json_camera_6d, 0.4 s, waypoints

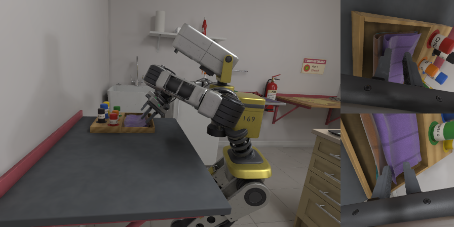R -164 -19 1260, -66 75 -4, -71 -64 -28, 22. L -135 30 1070, -69 72 8, -71 -64 -28, 21. Base. Camera 363, 6 -97 -25
{"right": {"position": [-0.164, -0.019, 1.260], "rotation": [0.241, 0.155, -0.958, -0.713, -0.641, -0.283], "gripper": 0.022}, "left": {"position": [-0.135, 0.030, 1.070], "rotation": [0.154, 0.253, -0.955, -0.711, -0.643, -0.285], "gripper": 0.021}, "base": [0.000, 0.000, 0.000]}

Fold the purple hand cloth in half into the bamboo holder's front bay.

{"right": {"position": [-0.162, -0.021, 1.259], "rotation": [0.240, 0.152, -0.959, -0.719, -0.636, -0.281], "gripper": 0.022}, "left": {"position": [-0.133, 0.028, 1.070], "rotation": [0.153, 0.259, -0.954, -0.718, -0.634, -0.288], "gripper": 0.022}, "base": [0.000, 0.000, 0.000]}
